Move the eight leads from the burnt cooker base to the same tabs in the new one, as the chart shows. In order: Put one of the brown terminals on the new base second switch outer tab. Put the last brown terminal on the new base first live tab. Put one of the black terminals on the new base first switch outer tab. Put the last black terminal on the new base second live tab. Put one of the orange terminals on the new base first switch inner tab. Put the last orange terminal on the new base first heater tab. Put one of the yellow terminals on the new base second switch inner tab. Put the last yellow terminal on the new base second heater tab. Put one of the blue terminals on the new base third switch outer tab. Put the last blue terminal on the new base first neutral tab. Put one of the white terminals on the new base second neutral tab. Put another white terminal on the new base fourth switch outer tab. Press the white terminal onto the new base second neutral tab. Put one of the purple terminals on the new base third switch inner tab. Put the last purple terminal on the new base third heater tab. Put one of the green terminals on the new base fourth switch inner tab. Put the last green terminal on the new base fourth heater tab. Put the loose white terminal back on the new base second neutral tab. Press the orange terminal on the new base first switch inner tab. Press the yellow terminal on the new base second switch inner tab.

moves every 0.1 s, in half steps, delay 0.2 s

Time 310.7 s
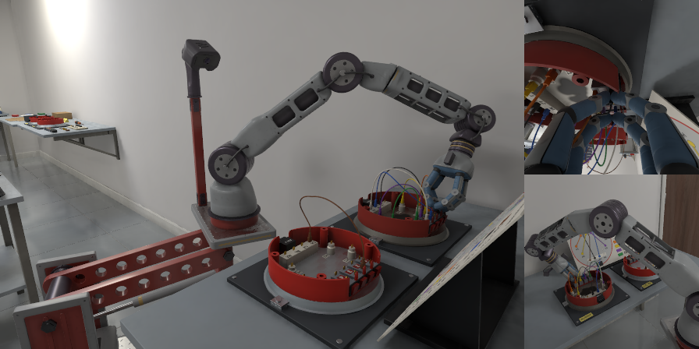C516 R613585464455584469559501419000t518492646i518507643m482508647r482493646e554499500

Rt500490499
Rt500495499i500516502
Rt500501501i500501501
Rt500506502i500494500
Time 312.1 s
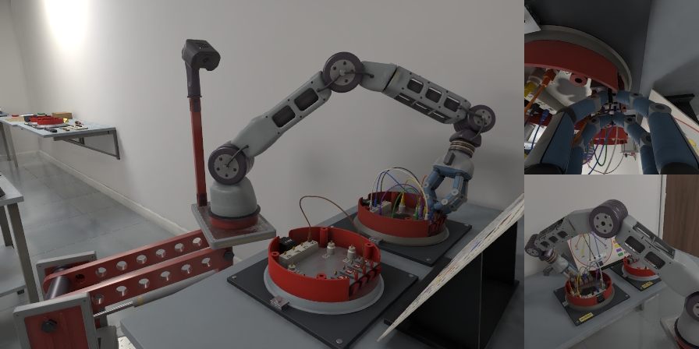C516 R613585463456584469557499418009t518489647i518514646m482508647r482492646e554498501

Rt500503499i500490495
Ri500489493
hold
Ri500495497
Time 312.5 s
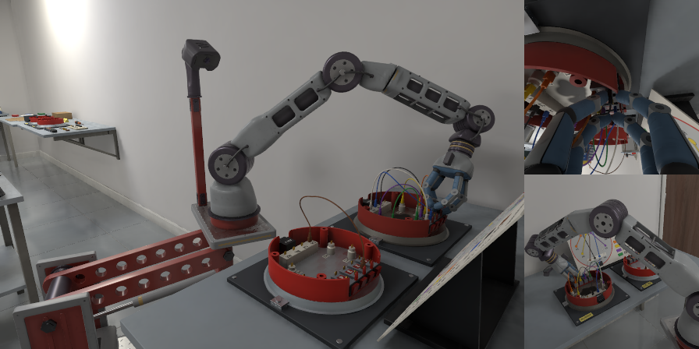C516 R613585463456584468557499418005t518490647i518510644m482508647r482492646e554498501

Ri500501501
Ri500506504
Ri500509505
Ri500510505
Ri500502501
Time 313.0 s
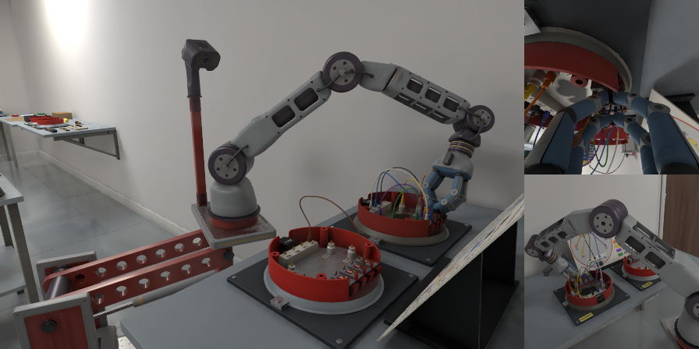C516 R613585464455584468557499418007t518490647i518513646m482508647r482492646e554498501

Rt500504500i500493501
Rt501506499i500487499
Rt501507499i500489499
Rt502508497i500485496
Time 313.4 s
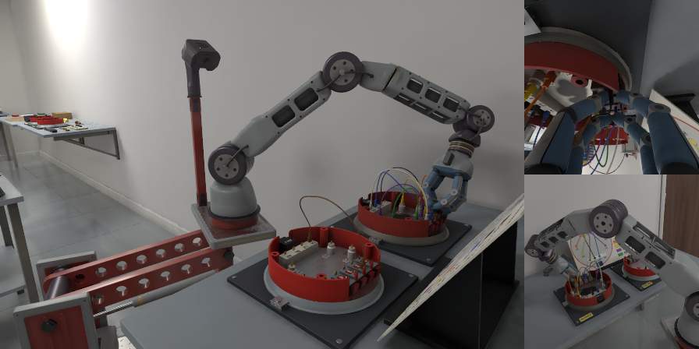C516 R613585464456584468557499418008t518490648i518514649m482508647r482493646e554498501

Rt502510495i500485495
Rt501511493
R498506500t501511492
Rt500512491
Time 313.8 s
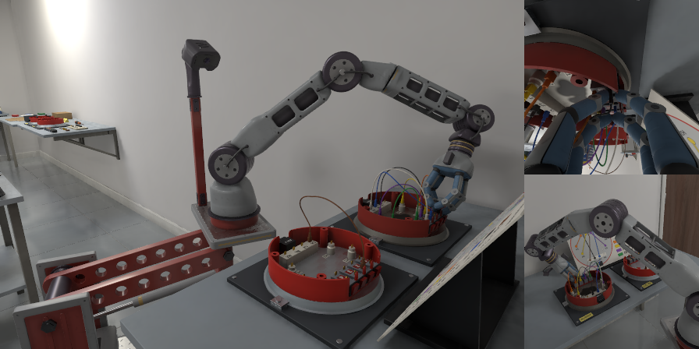C516 R613585464456584468557499418007t519491648i518513649m482508647r482493646e554498501

Rt499513491
Rt498514493
Rt498515494
Rt498516496
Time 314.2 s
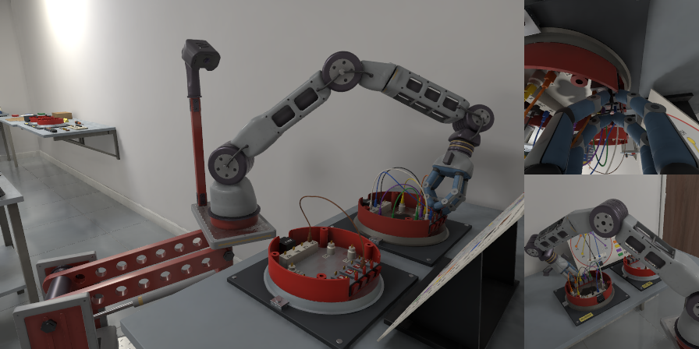C516 R613585464456584468557498418006t518491645i518513649m482508647r482493646e554498501

Rt499516497
Rt501502500i500493497m500498500r500501501
Rt502497500i500492497m500494500r500504501
Rt502497499
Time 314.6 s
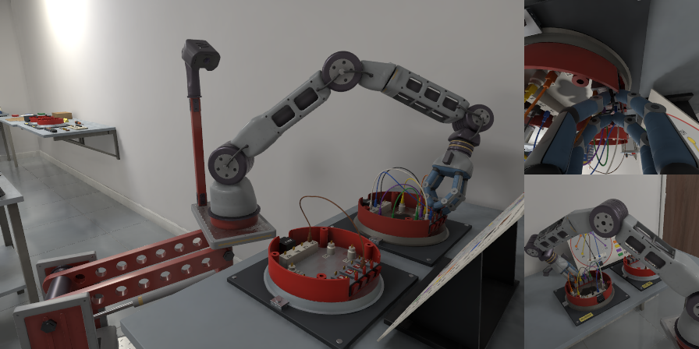C516 R613585464456584468557498418005t517493648i518514650m482508647r482493646e553498501

Ri500493497m500493499r500506499
Rt500508497i500486494m500491495r500509495
Rt500522489i500467482m500472482r500528482
Rt500535477i500450462m500456462r500544462
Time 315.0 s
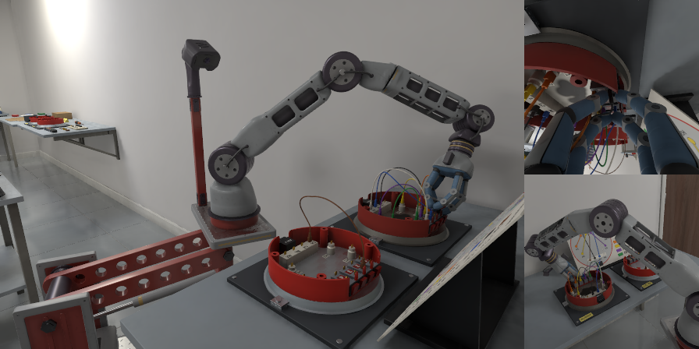C516 R613585464456584468557499418007t519490647i518513649m482506648r482494648e554498501

Rt500542466i500442443m500448445r500551446
hold
Rm500449446
Rt501540468i500442442r500550448
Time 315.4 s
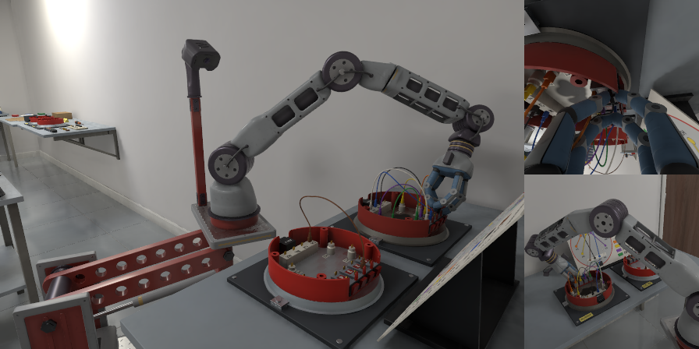C516 R613585464456584467558498418004t518493646i518513649m482505646r482496646e553498501

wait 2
Rm500478486r500521487
Rm500503500r500496501
Rm500503500
hold
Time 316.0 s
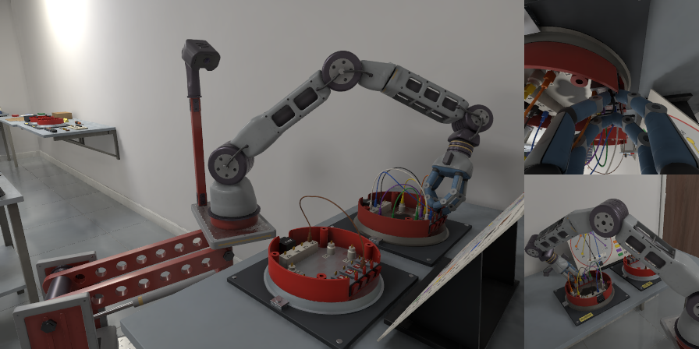C516 R613585464457584467558498419004t517493645i518513649m482505647r482496646e553498501

hold
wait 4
Rt500507495i500470483
Rt500491500i500509500
Rt500489499i500512500
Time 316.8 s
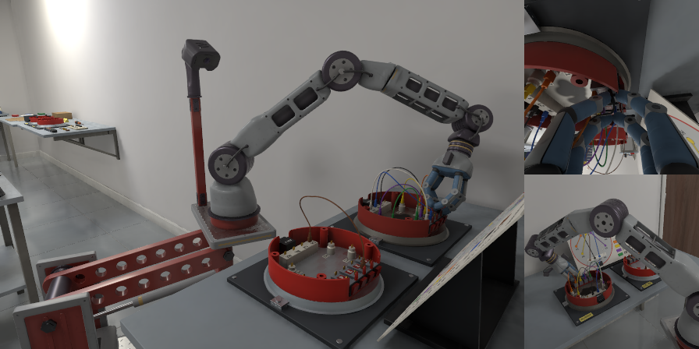C516 R613585464457584467558498419004t517493645i518513649m482508647r482494646e553498501

Rt500490500i500516501
Rt500498500i500516502
Rt500503502i500500501
Rt501507503i500492500
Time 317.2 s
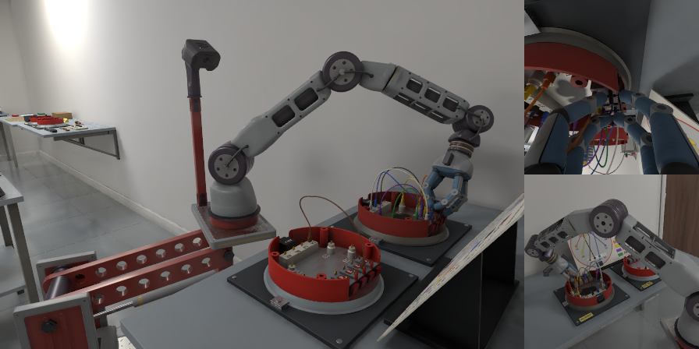C516 R613585463456584468557499418022t517486644i518524649m482508647r482493646e554498501

Ri500489500
Ri500493499
Ri500493499
Rt500503499i500489497
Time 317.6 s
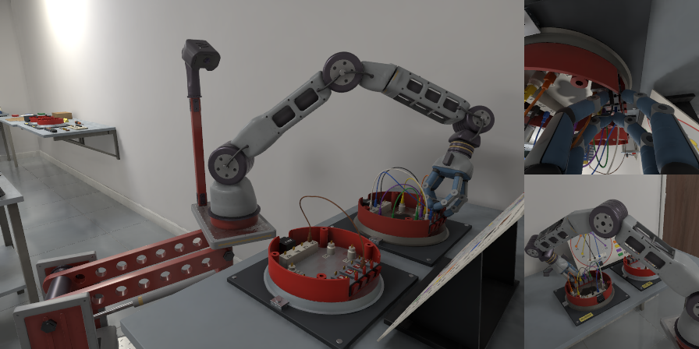C516 R613585464456584468557499418015t518491647i518522650m482508647r482493646e554498501

Ri500496499
Rt500493501i500499500
Rt501485500
Rt501479499
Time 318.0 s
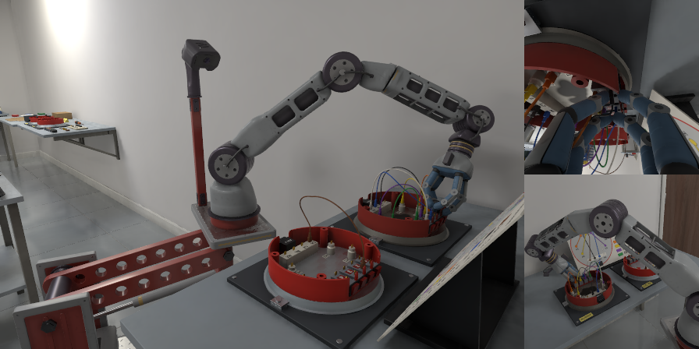C516 R613585464456584468557499418010t518490647i518517649m482508647r482493646e554498501

Rt501477498i500501500
Rt500476500i500501500
Rt499478504
Rt499481507
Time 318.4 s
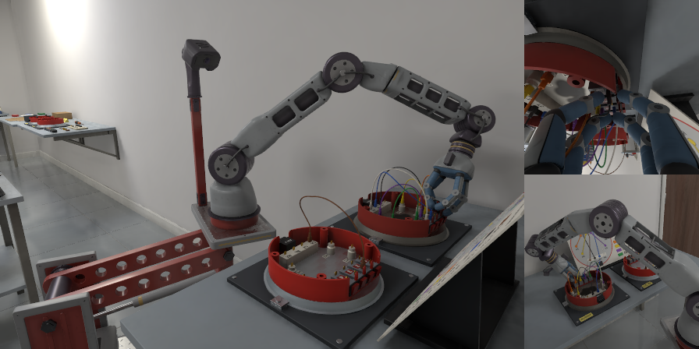C516 R613585463456584468557499418020t519481642i518517649m482508647r482492647e554499500

hold
hold
hold
hold
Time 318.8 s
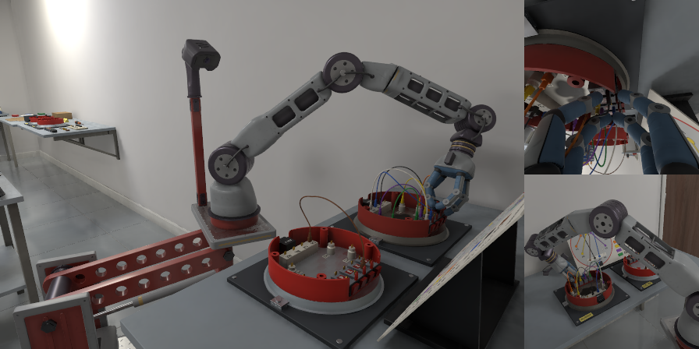C516 R613585463456584468556498417020t518481645i518517649m482508647r482492647e554499500

hold
R492508503
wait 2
Rt500496503i500491498
Rt501510503
hold
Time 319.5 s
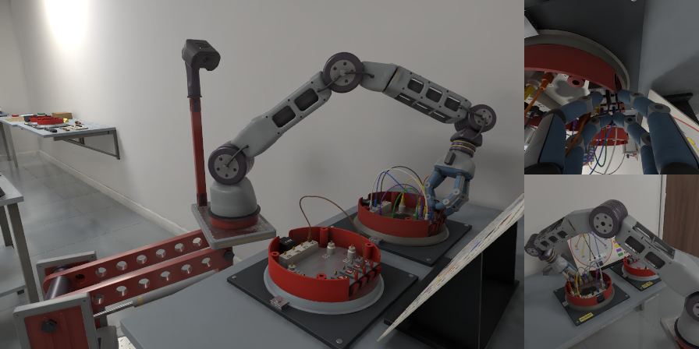C516 R613585463456584469556499417019t518481645i518516649m482508647r482492647e554499500

hold
Rt500504501i500497499
Rt500505500i500496498
Rt501506500i500495498
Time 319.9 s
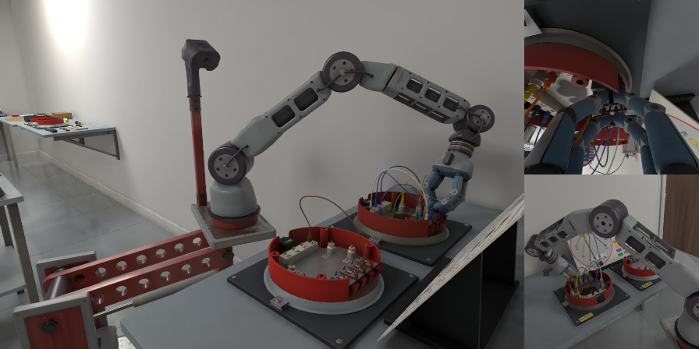C516 R613585464456584469557499418003t518490648i518509647m482508647r482493646e554498501

Rt501507500i500493497
R500508498t501508500i500492497
Ri500491496
Ri500490496
Ri500489495
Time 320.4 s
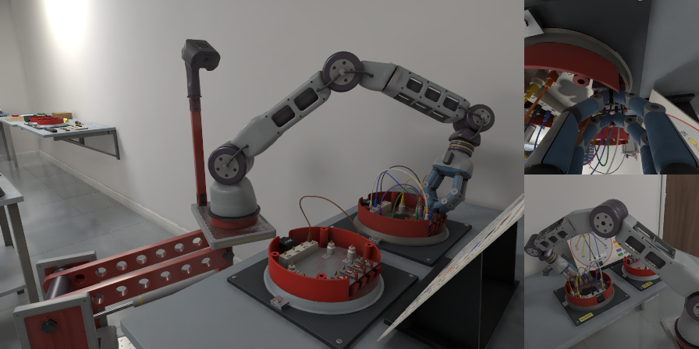C516 R613585464456584469557500418001t518492650i518509647m482508647r482493646e554498501

Rt501508496i500499499m500498500r500501500
Rm500495500r500505500
hold
Rm500494499r500505500
Rm500496498r500502499
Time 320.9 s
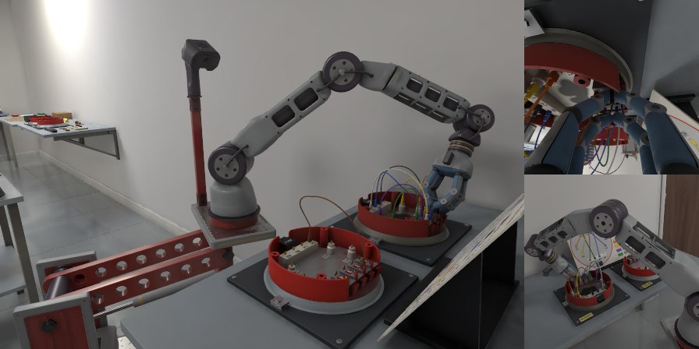C516 R613585464456584469557500418002t518493649i518511647m482507648r482494647e554498501

Rt501523488i500474487m500473485r500525485
Rt501537473i500455466m500455463r500544463
Rt501546460i500447447m500447444r500552444
Rt501545461i500448448r500551445
Ri500448449m500449446r500550447
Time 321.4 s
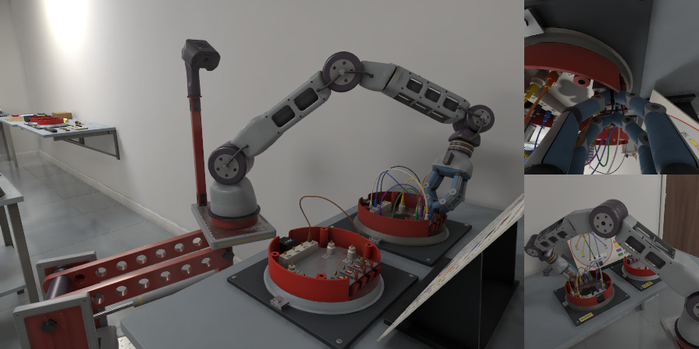C516 R612585464455584469557500418000t517494648i518509646m482505647r482496646e554498501

Ri500448450
Rt502544463
hold
hold
Rt501545463m500477486r500522487
Rm500503500r500496501
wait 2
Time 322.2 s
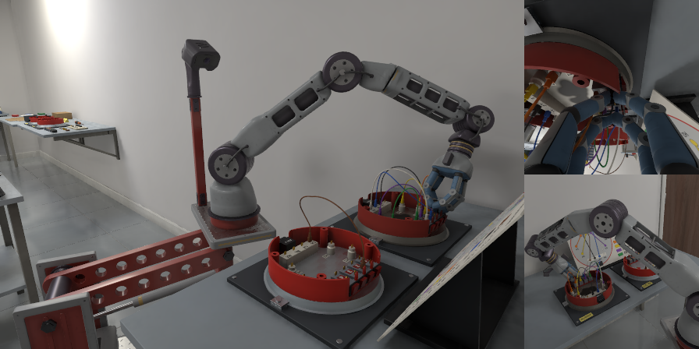C516 R612585464455584469557500418000t517494647i518508646m482506647r482496646e554498501

Ri500449451r500498500
hold
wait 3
R502500498498488500500
R502496500498478500500
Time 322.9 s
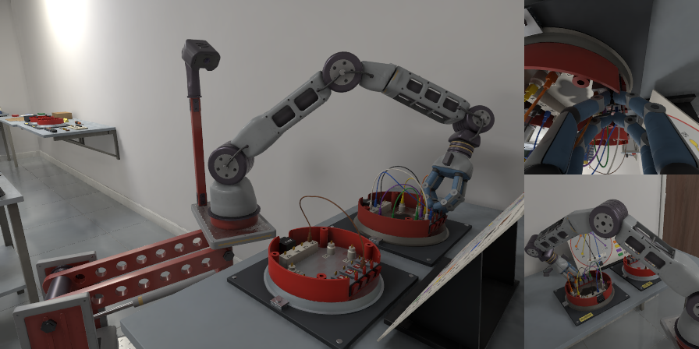C516 R612585464455584469557500418000t517494647i518508645m482508647r482494646e554498501

R502494502498484498500
R502490502500494498500
R502488502
R502484500
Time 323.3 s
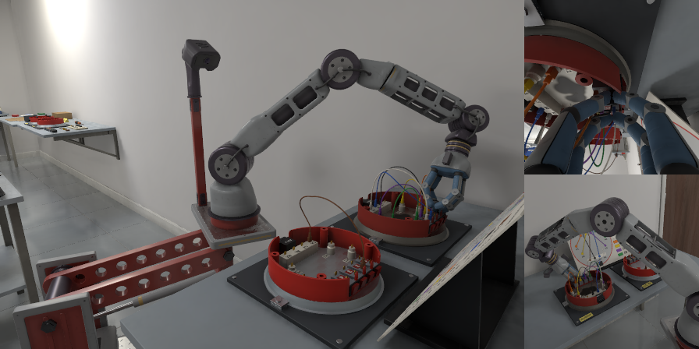C516 R613585464459584464565499424000t518494647i518508646m482508647r482493646e552496502

R502482502
R502482502
R502486500
R500486498
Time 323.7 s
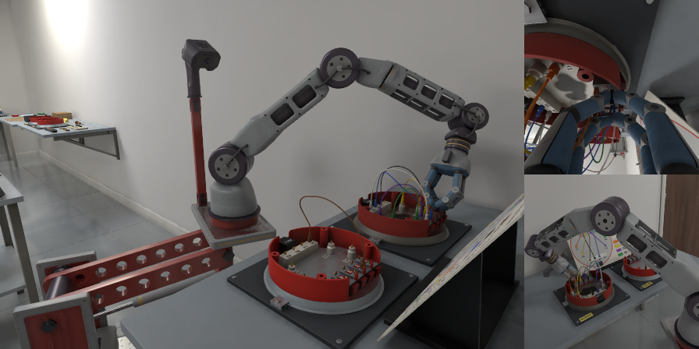C516 R613582464459584464566499425000t518494647i518508645m482508647r482493646e551495503

hold
hold
hold
R498478500502500498500
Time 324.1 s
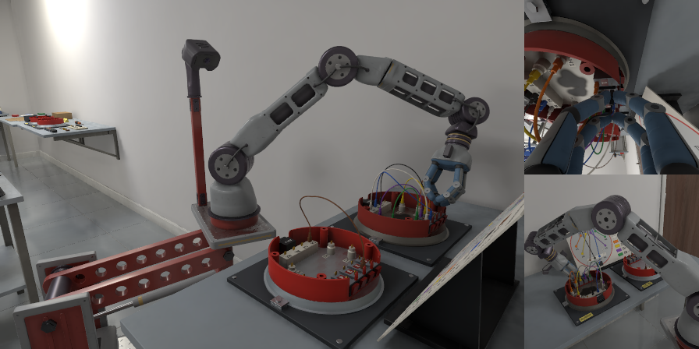C516 R613580464459584464566499425000t518494647i518508645m482508647r482493646e551495503

R498454500505500495500
R498434498510500488500
R498428498515500483500
R490424502521500478500
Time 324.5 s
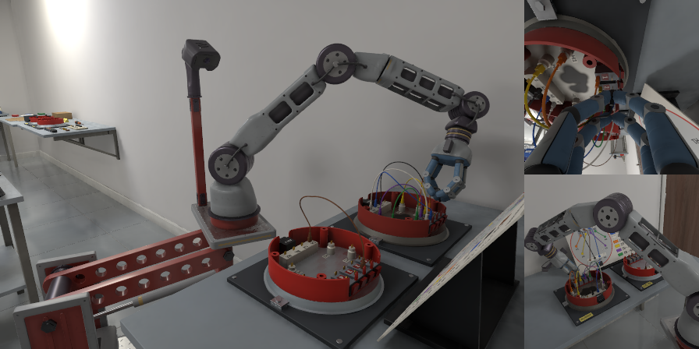C516 R613574464462586466566499425000t518494647i518508645m482508647r482493646e547490502

R487430506524500475500
R478434512524500475500
R469442522524498475500
R458454530524498474500
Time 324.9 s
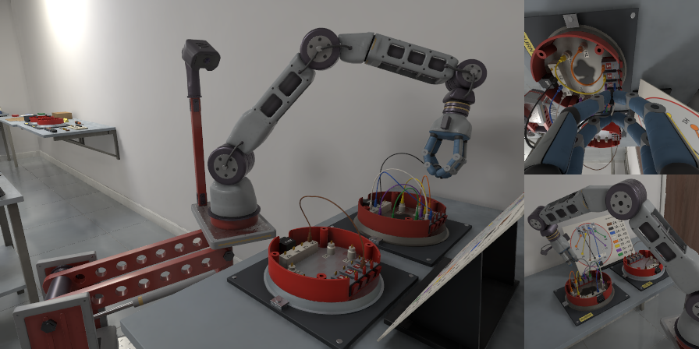C516 R611558465477595480566500425000t518494647i518508645m482508647r482492646e533479501

R451466535524500474500
R446480540524500475500
R444490542524500475500
R443500544524500475500
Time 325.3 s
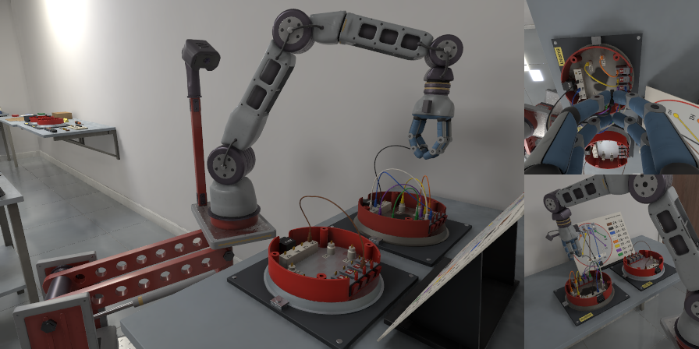C516 R602549472496600498567501425000t518494647i518508645m482508647r482492646e513468503

R443508544524500474500
R444518542524500474500
R450530537524500475500
R458544530524498475500
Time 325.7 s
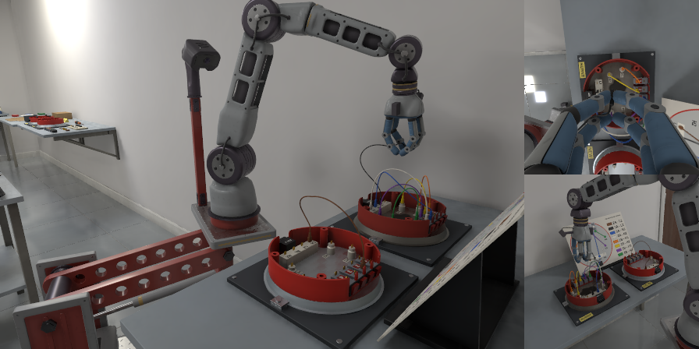C516 R590550483516597516567501426000t518494647i518508645m482508647r482492647e494461508

R465556522524498475500
R476566514524500474500
R485570509522500476500
R490570504519500478500
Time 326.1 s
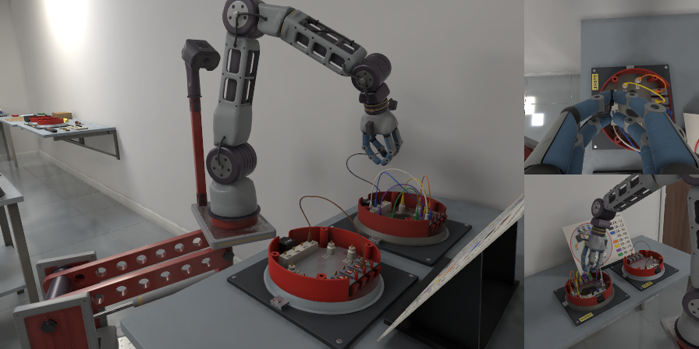C516 R582560489533588533568502426000t518494647i518508645m482508647r482492647e488460508

R496566501513500483500
R498556498508500490500
R500542500
R500522500
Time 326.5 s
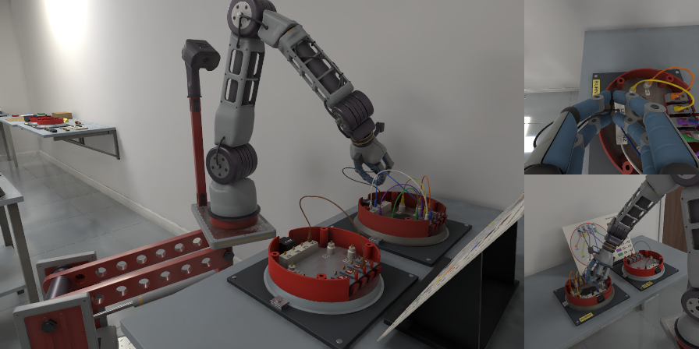C516 R581574490545578543568502426000t518494647i518508645m482508647r482492647e495462502

hold
hold
hold
hold
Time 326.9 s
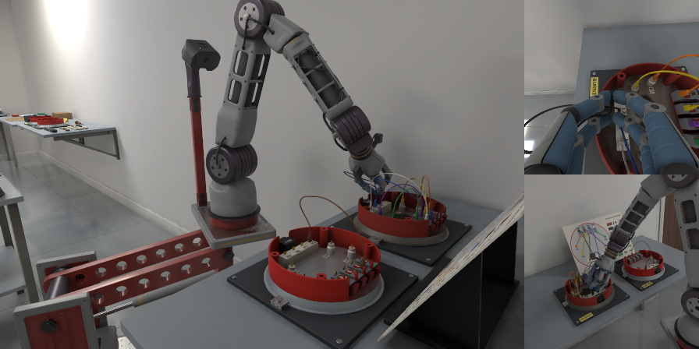C516 R580579490546577544568502427000t518494647i518508645m482508647r482492647e497463500

Rm500505500r500496500
hold
hold
hold
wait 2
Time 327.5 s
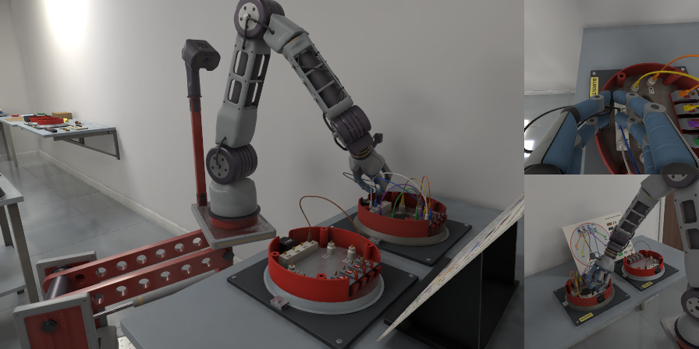C516 R581578490546577544568502427000t518494647i518508645m482513647r482489647e497463500

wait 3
R504506497
R509512494
R511516492
R511518494
R512518498500500498500
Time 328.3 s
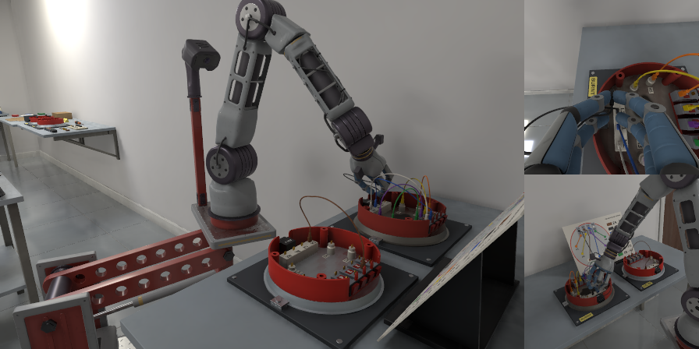C516 R582580489546577544568502427000t518494647i518508645m482513647r482488647e499464499

R511520502
R509518505
R507514507
R507510507
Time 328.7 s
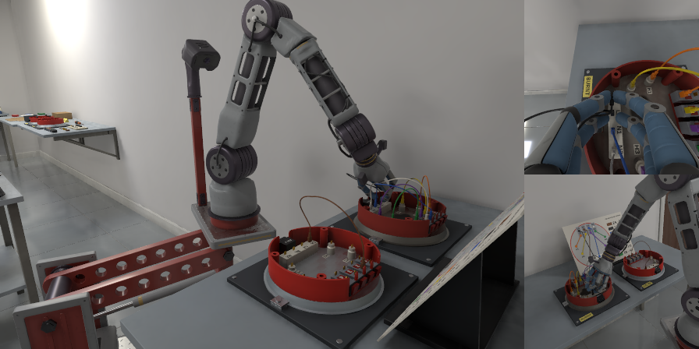C516 R584584489546577544568501427000t518494647i518508645m482513647r482488647e503465496

R505508505
R503504504
R502502502
hold
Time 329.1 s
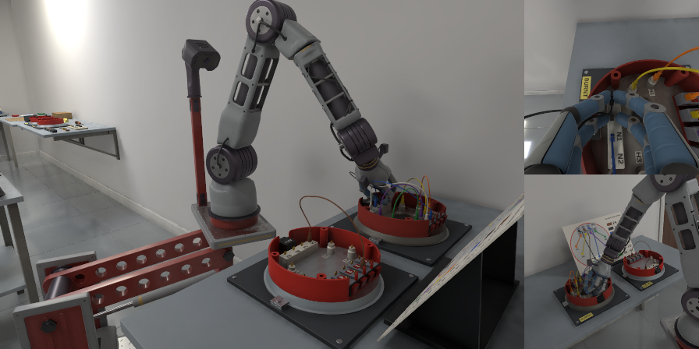C516 R585586490546577544568501427000t518494647i518508645m482513647r482488647e505466496

hold
Rm500495500r500504500
hold
Rm500493500r500503500
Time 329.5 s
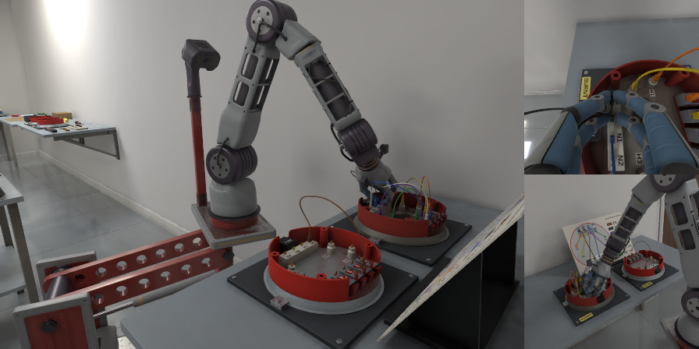C516 R586586490546577544568501427000t518494647i518508645m482513646r482488647e505466496

Rm500493500r500504500
Rm500491499r500505499
Rm500491498r500508498
Rm500491496r500509496
hold
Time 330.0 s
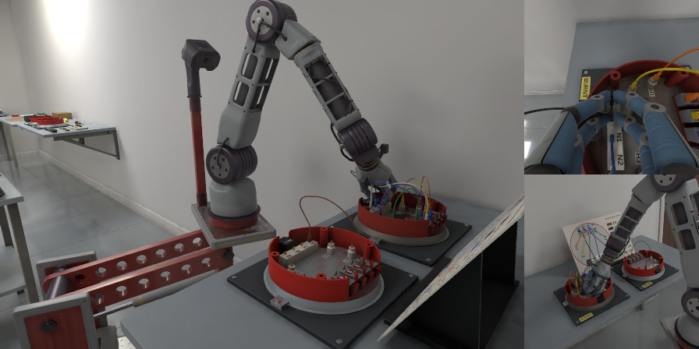C516 R586586490547577544568501427000t518494647i518508645m482508648r482490648e505466496

hold
Rt500525485i500464476m500476487r500523488
Rt500529481m500459470r500541471
Rt500538470i500452459m500448452r500551454
Rt501537472i500454462m500451457r500548458
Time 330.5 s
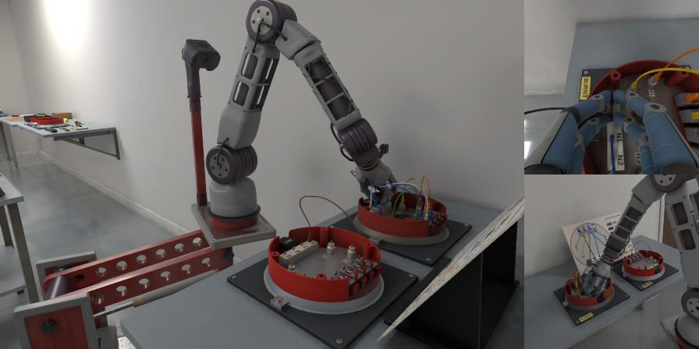C516 R586586490546577544568501427000t518494647i518509646m482507647r482492647e505466496

Rt501532478i500460471m500456467r500542468
Rt501531479i500461472m500457468r500541469
Rt500537472i500454461m500451456r500548458
R500498500t500541465i500449451m500447446r500552448
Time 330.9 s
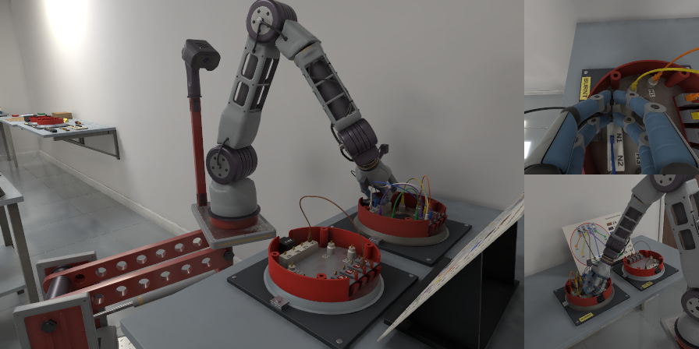C516 R586586490546577544568501427000t519494647i518509646m482507647r482492647e505466496

R500496500t500540467i500450454m500448449r500551451
R500494498
R498490498t500541465i500449451m500447445r500552447
R498488498
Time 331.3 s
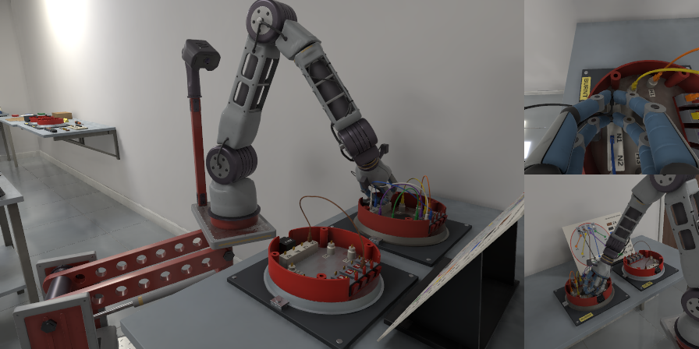C516 R586586490546577544568501427000t519494647i518509646m482507647r482492647e505466496

R498486498
R498486498
R498486498
R500488500t499540467i500450454m500448449r500551451
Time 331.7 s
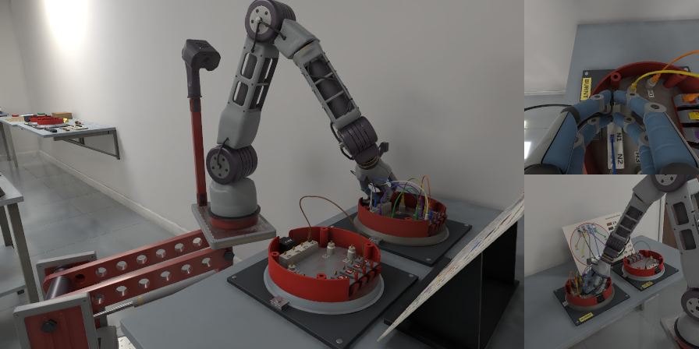C516 R586584490547577544568501427000t519495647i518509646m482507647r482492646e503465497

R502486502t499535473i500454463m500452458r500547460
Rt500532478i500459470m500456466r500543468
Rr500543467
Rm500456465
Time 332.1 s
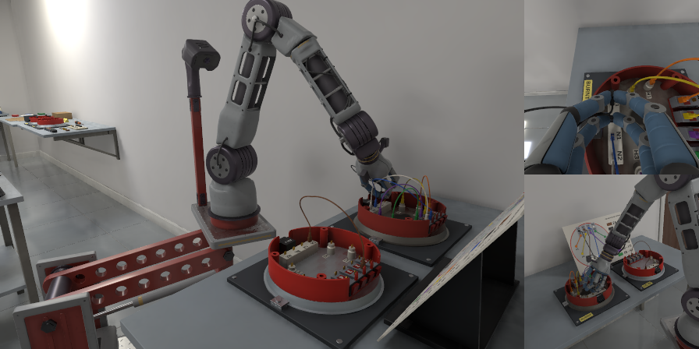C516 R586581490547577544568501427000t518494647i518509646m482507647r482492646e502465498

hold
R500496500t500531479i500460471m500457467r500542469
R500476500t500529481i500462474m500459470r500540472
R500450498t500527482i500464476m500461473r500538474
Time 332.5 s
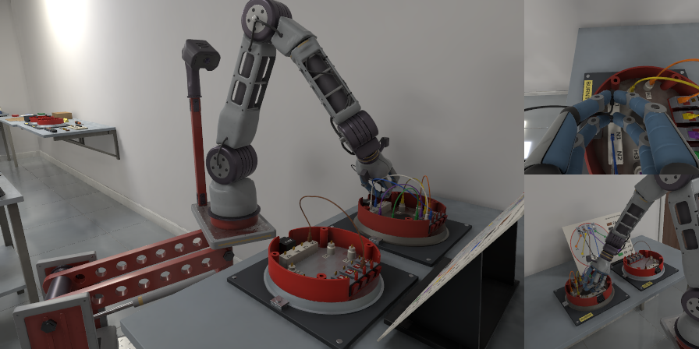C516 R586581490546577544568501427000t519494647i518509646m482507647r482492647e502464498

R500424498503504504500t500526483i500465477m500462474r500537475
R497408494508512509500t500526484i500466478m500463475r500536476
R493408485515526516500t500525484i500467479m500464476r500535477
R489416471522538523500t500525485i500467480r500535478
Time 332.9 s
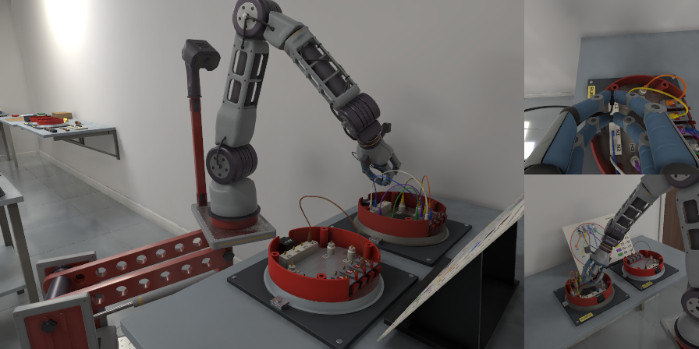C516 R585566489546577544565505424000t518494647i518509646m482507647r482492647e493461504

R484432454529548529500
R477448437532554533500i500468480m500465477r500534478
R471468426532558533500t500527483i500464477m500462473r500538474
R468484418532558533500t500530480i500461473m500459469r500541470
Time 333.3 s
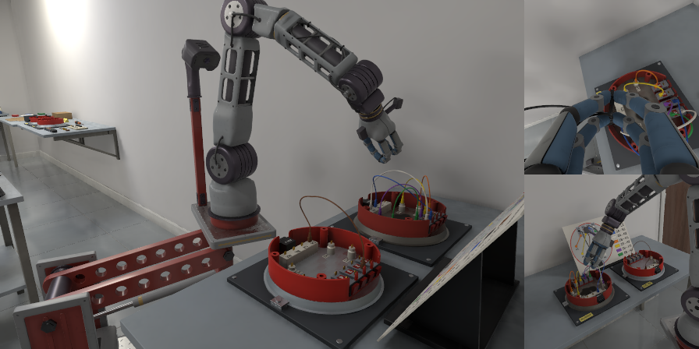C516 R582551480545578544532532411000t518494647i518509646m482507647r482492647e487460506

R467494414531558535500t500532478i500458469m500456465r500544466
R467498414531558535500
R467500414530558533500
R467502414530558533500i500459470
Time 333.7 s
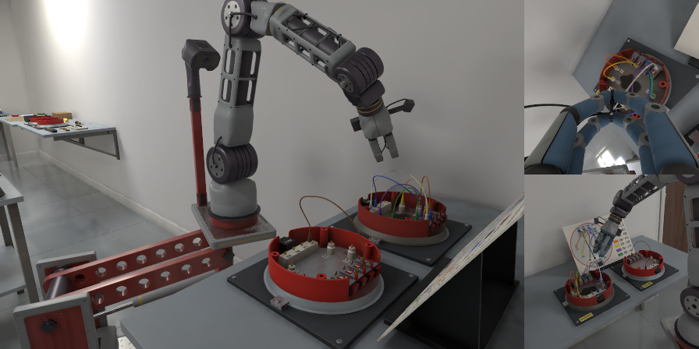C516 R574548461543579543482554418000t518494647i518509646m482507647r482492647e489461499

R467502414530560533500
R467500414530560533500
R467500414528558534500
R467500414528558534500
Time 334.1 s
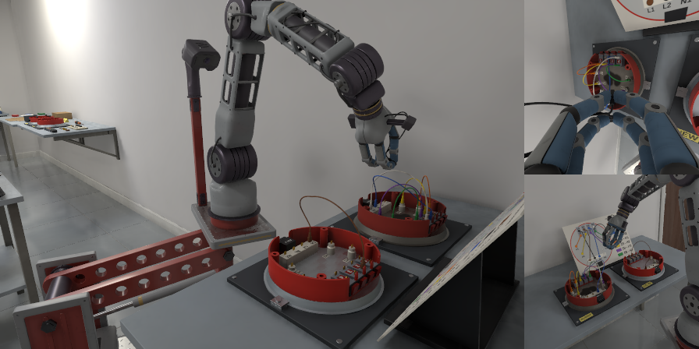C516 R567548442542580542437559450000t518494647i518509646m482507647r482492647e491464489

R467500414528560532500
R467500414528560532500
R467504414528560534500
R469510416528560534500
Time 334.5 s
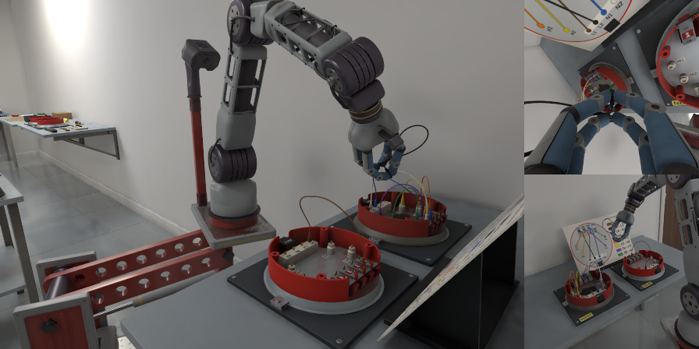C516 R560548423541582541411546497000t518494647i518509646m482507647r482492647e493468478

R470524422528560532500
R474540429526560532500
R479560447524556530500
R485574462521550527500
